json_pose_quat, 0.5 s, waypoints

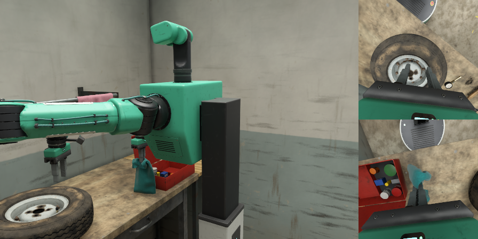R 384 -113 193, 0 0 -100, -1 100 0, 3. L 410 348 255, 1 0 -100, -43 90 -1, 44. Base. Camera -547 971 656, 53 -83 -17, -84 -54 -2
{"right": {"position": [0.384, -0.113, 0.193], "rotation": [0.002, 0.004, -1.000, 0.002], "gripper": 0.003}, "left": {"position": [0.410, 0.348, 0.255], "rotation": [0.003, -0.220, 0.976, -0.002], "gripper": 0.044}, "base": [0.000, 0.000, 0.000]}

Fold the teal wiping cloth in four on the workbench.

{"right": {"position": [0.384, -0.062, 0.166], "rotation": [0.001, 0.003, -1.000, 0.001]}, "left": {"position": [0.409, 0.348, 0.255]}}
